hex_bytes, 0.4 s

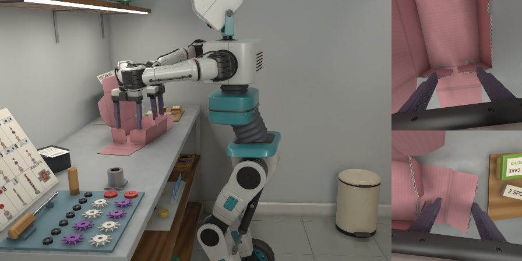R -209 450 2048, 4 99 13, 31 -14 94, 72. L -310 426 1721, -1 100 1, 95 1 -30, 91. Base. Camera 512, -1 25 97, 100 3 0

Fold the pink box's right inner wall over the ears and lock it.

80175472DAB480A800A40800800800800800800471800800800
